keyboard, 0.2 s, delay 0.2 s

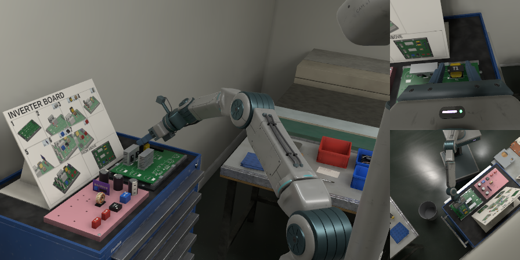R -119 664 1493, -69 67 29, 39 0 92, 50. Camera 723, 4 38 93, 100 -9 0

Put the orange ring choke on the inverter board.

> a10 r11 s40 x5
